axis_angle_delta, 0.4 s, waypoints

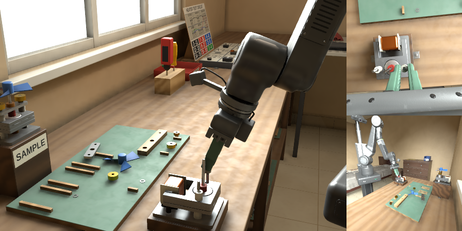R 357 254 122, 32 12 -94, 34 -94 0, 13. Base. Camera -18 809 466, 61 -72 -35, -76 -65 0

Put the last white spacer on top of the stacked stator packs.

position: 0.0 0.0 -2.4; rotation: 0.82 0.50 0.30 0.3; gripper: 0.0
base: 0.0 0.0 0.0
